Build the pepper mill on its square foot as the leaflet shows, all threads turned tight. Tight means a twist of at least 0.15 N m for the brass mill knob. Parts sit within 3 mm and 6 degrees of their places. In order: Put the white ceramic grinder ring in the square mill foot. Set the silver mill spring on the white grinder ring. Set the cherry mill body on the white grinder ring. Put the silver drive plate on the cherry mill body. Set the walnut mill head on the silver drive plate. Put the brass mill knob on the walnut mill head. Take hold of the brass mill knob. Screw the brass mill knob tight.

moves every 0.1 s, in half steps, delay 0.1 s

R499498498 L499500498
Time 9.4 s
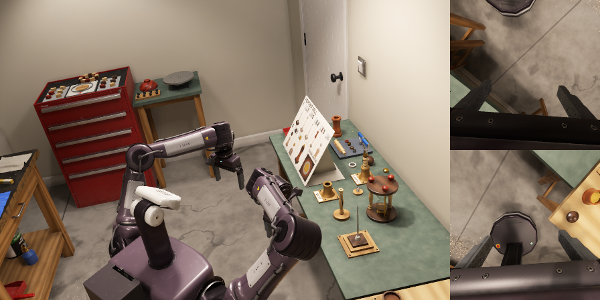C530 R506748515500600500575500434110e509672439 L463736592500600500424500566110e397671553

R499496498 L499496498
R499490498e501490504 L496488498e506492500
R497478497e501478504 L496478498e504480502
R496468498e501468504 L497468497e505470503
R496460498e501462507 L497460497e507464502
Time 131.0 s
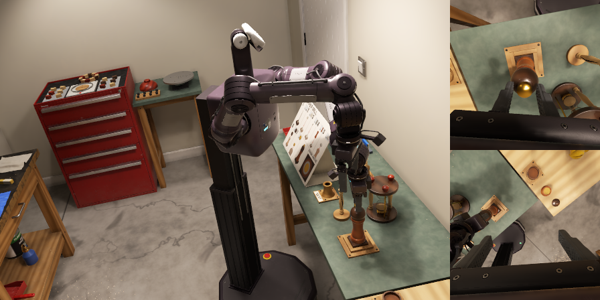C530 R559693516500600500451500413110e487621541 L577757559500600500512500599037e566654630

L500500504500494500500
L500500504500468500500
L498498504500438500500
L498498504500414500500e512532499
L500498504500398500500
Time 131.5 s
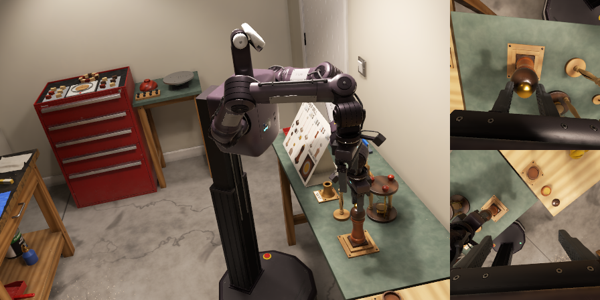C530 R559693515500600500451500413110e487622541 L577757559500600500488500599037e567656630

L499500506500392500500
L500500504500392500500
L498498504500392500500
L497498506500392500500
L500498504500392500500e502522498
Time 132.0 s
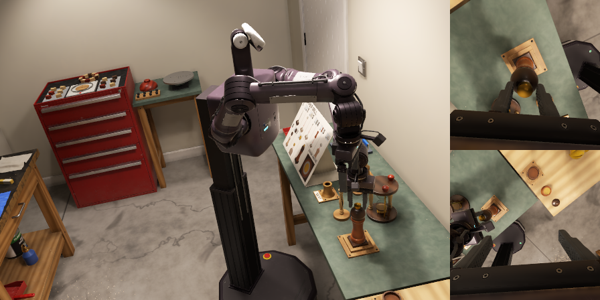C530 R559693515500600500451500413110e487621541 L577757559500600500409500542037e571665630

L500498504500392500500e495512493
L498498504500392500500e493504493
L498498504500392500500e493504493
L498498504500392500500e494500495
L498498504500392500500e494500495
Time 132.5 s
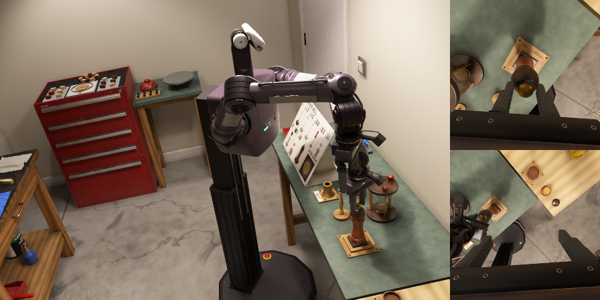C530 R559693515500600500451500413110e487622541 L577757559500600500418500443037e572667631

L498498504500390500500e496508496
L500500504500390500500e496508496
L500500504500392500500e494500495
L499498506500392498500e493502493
L498498504500392500500e493504493
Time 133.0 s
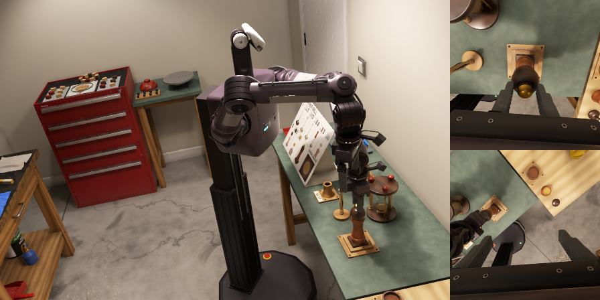C530 R559693515500600500451500413110e487621541 L577757559500600500517500402037e572667631

L498498504500390500500e493506493
L500498504500390500500e493504493
L497498506500392500500e496506496
L497498506500392500500e496508496
L500498504500390500500e494502495
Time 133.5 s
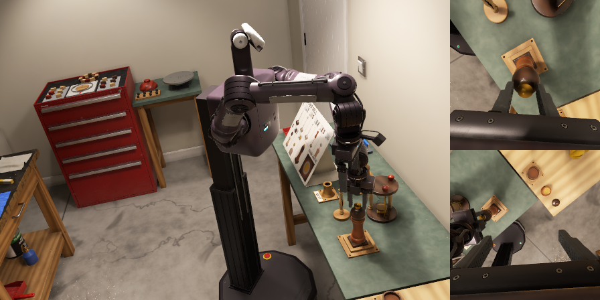C530 R559693515500600500451500413110e487621541 L577757559500600500594500465037e572667631

L500500504500390500500e494502495
L498498504500392500500e494502495
L498498504500392500500e496508496
L498498504500394500500
L499498506500406500500
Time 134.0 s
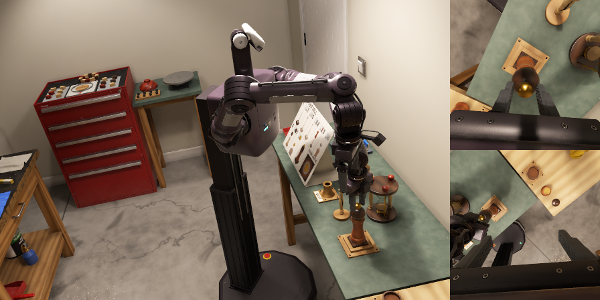C530 R559693515500600500451500413110e487622541 L577757559500600500583500555037e571667631

L499500506500424500478
L500500504500456500500
hold
hold
hold
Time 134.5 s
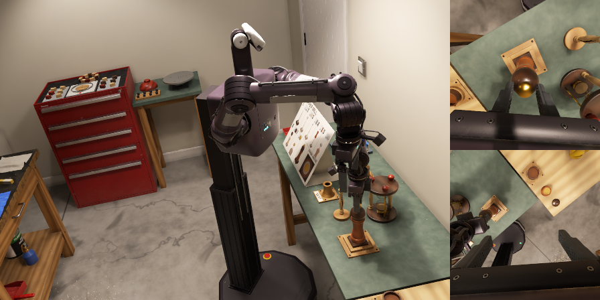C530 R559693515500600500451500413110e487621541 L577757559500600500541500591030e572672631

hold
hold
hold
L497498506498530500490
L497498506498564500500e494482497
L500500504500588500500
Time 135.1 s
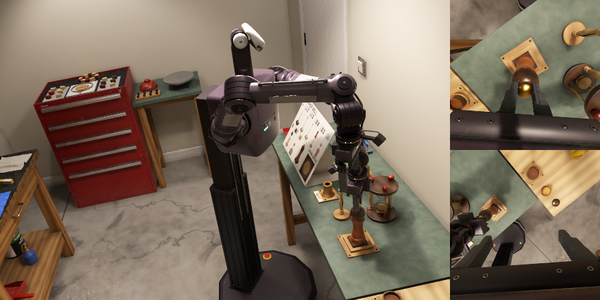C530 R559693515500600500451500413110e487621541 L577757559500600500549500587023e573671631

L498500504500602500500
L498500504500606500500
L498500504500608500500
L498500504500608500500e487472495
L499500506500608500500
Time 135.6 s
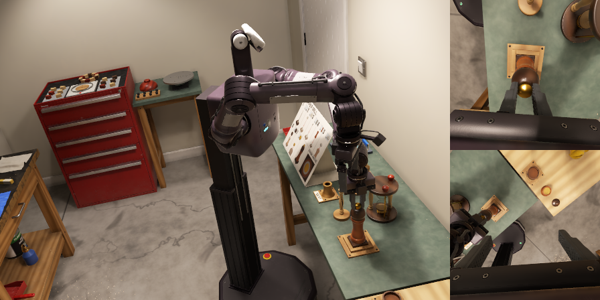C530 R559693515500600500451500413110e487622541 L577757559500600500600500501023e570665630

L499500506500608500500e492492495
L498500504500608500500e496502498
L500500504500608500500e496508496
L500500504500610500500e496508496
L499500506500608500500e498510496
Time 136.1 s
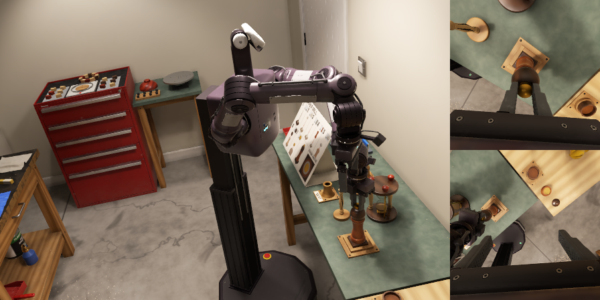C530 R559693515500600500451500413110e487622541 L577757559500600500560500420023e569661630

L497500506500608500500e496506496
L500500504500608500500e495508493
L498500504500608500500
L497500506500608500500e494500495
L499500506500610500500e498510496
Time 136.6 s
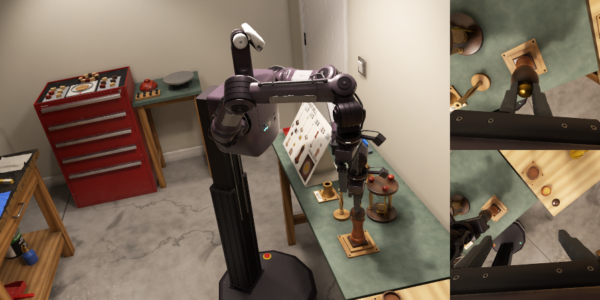C530 R559693515500600500451500413110e487622541 L577757559500600500453500412023e569660630

L500500504500608500500e497512494
L500500504500608500500e495506493
L497500506500610500500e495506493
L499500506500608500500e496506496
L499500506500608500500e495508493
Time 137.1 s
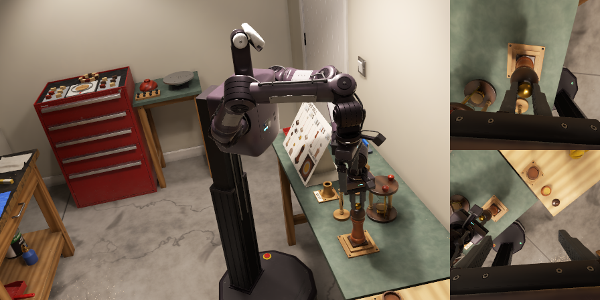C530 R559693515500600500451500413110e487621541 L577757559500600500401500486023e569660630

L500500504500608500500e493504493
L500500504500608500500e495508493
L497500506500608500500e495506493
L497500506500610500500e493502493
L500500504500608500500
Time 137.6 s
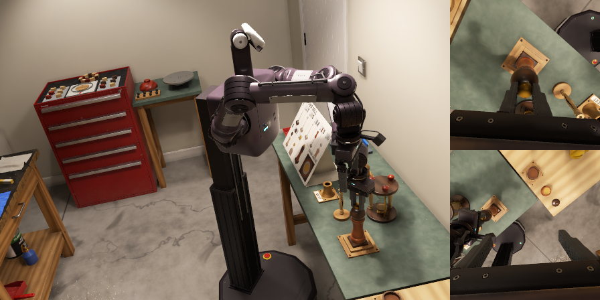C530 R559693515500600500451500413110e487621541 L577757559500600500446500584023e569660630

L500500504500594500500
L498500504500574500500
L498500504500542500500
L499500506500514500500
hold
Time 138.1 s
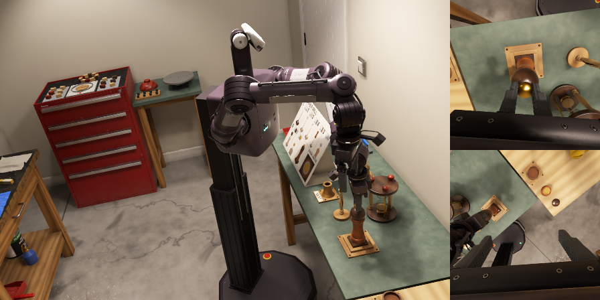C530 R559693515500600500451500413110e487622541 L577757559500600500509500600023e567656630

hold
L498500504500500500514
L498500504502494500500
L500500504502468500500
L499500506500438500500
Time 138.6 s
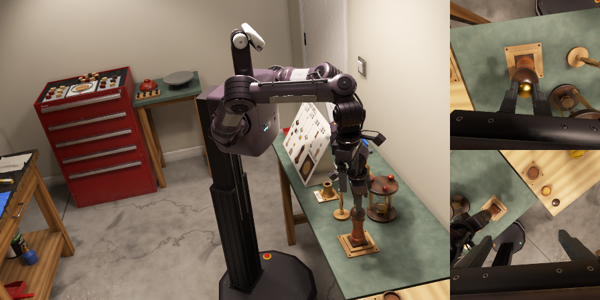C530 R559693516500600500451500413110e487622541 L577757559500600500505500600023e567656629

L497500506500412500500
L500498504500398500500
L500498504500394498500
L498498504500394498500
L498498504500394500500
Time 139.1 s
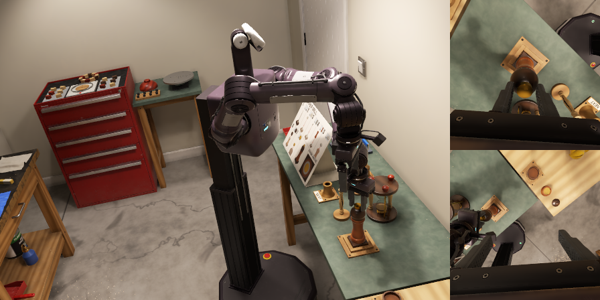C530 R559693515500600500451500413110e487622541 L577757559500600500426500567037e570662630

L500498504498394500500
L500498504500392500500e498518496
L500498504500392500500e491508491
L498498504500394498500e494500495
L498498504500394498500e494502495
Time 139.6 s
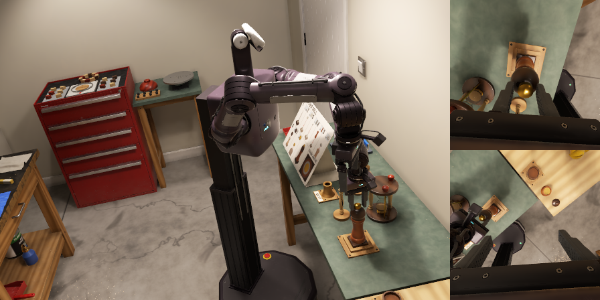C530 R559693515500600500451500413110e487622541 L577757559500600500404500471037e571667630

L500498504500394500500e493504493
L500498504498394500500e496508496
L498498504498392500500e498504498
L497498506500392500500e494500495
L500498504500394500500e493504493
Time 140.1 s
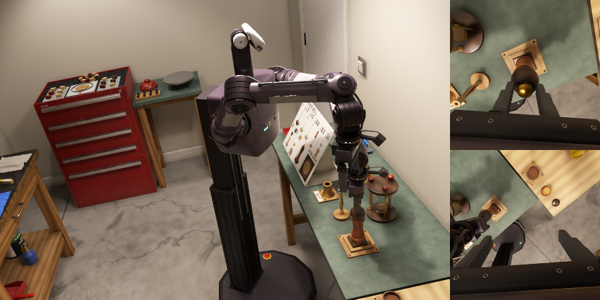C530 R559693515500600500451500413110e487622541 L577757559500600500475500403037e572667631

L498498504500394500500e493504493
L498498504500392500500e493504493
L500498504500392498500e494502495
L499498506500392500500e493504493
L497498506500396500500e493504493
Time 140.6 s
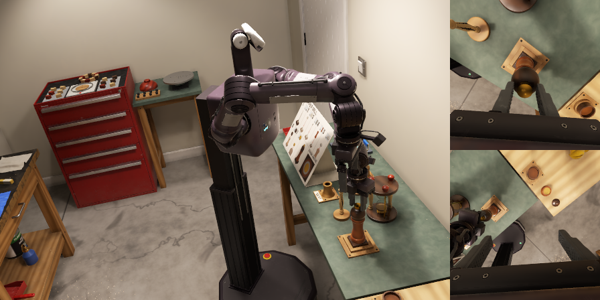C530 R559693515500600500451500413110e487622541 L577757559500600500570500428037e571667630

L498498504500408500500e493504493
L498500504500426500478
L500500504500458500500e498506498
L499498506500486500500
hold
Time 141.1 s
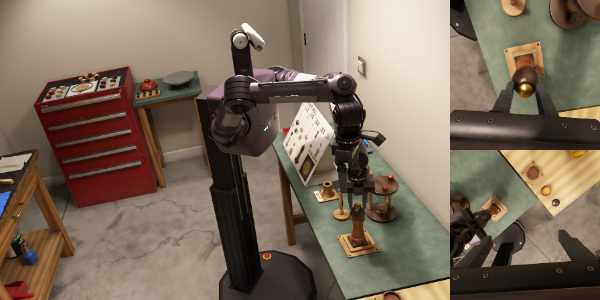C530 R559693515500600500451500413110e487622541 L577757559500600501599500485028e571668630

hold
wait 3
L500498504500530500500
L500500504500562500500
L498500504498572500500
L498500504498574500500
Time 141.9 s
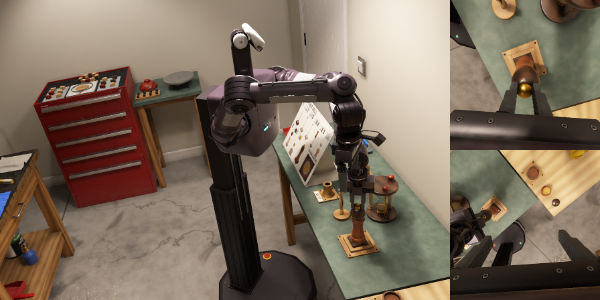C530 R559693515500600500451500413110e487622541 L577757559500600501595500470024e571666630

L500500504500572500500
L500500504500572500500e485478492
L499500506500572500500e489488493
L497500506500572498500
L500500504500572500500e496508496
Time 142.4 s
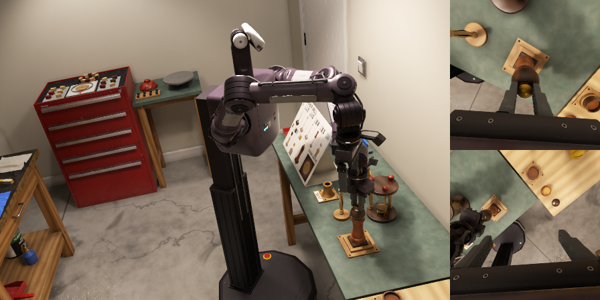C530 R559693515500600500451500413110e487621541 L577757559500600500547500412024e569661630

L500500504500574500500
L497500506500574500500e496506496
L497498506500572500500e498510496
L500500504500572500500
L500500504500574500500e495508493
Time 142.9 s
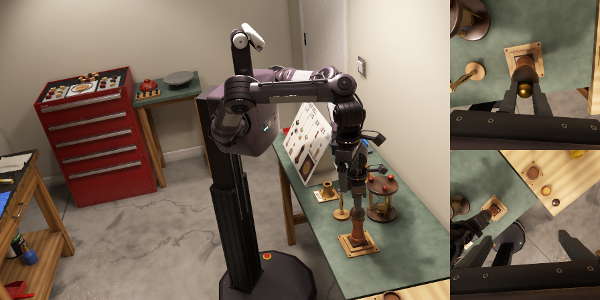C530 R559693515500600500451500413110e487621541 L577757559500600500480500402024e569661630

L497498506500574500500
L499498506500574500500e495506493
L500500504500576500500e495508493
L500500504500576500500e495508493
L498500504500576500500
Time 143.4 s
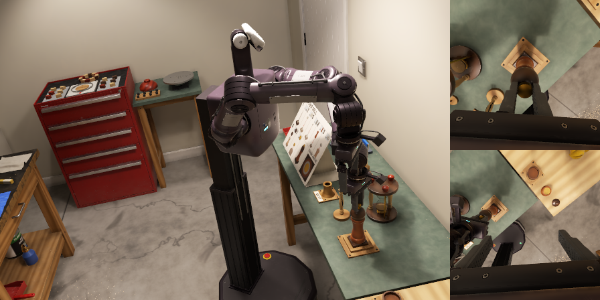C530 R559693515500600500451500413110e487622541 L577757559500600500422500438024e569661630

L498498504500576500500e493502493
L499498506500576500500e496506496
L500498504500574500500
L500498504500572500500e493502493
L498498504500574500500e498512496
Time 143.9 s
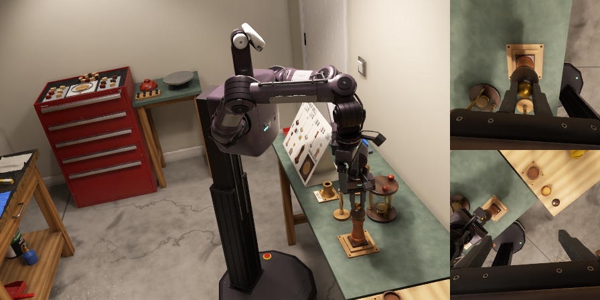C530 R559693515500600500451500413110e487622541 L577757559500600500400500504023e569660630

L498498504500576500500e498510496
L498498504500576500500e496506496
L498498504500576500500
L498498504500572500500e494504495
L498498504500546500500
